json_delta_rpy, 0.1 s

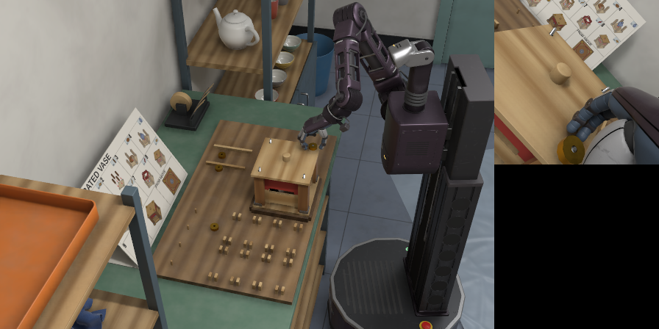R 351 31 188, 0 0 -100, 99 -12 0, 34, tips 12 16 104, 20 63 105, 5 62 105, -8 34 56, -18 33 50. Base. Camera 491 1536 1468, 3 -74 -67, -100 -1 -4

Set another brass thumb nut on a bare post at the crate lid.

{"arm": {"position": {"x": -0.2, "y": -0.2, "z": 7.5}}}
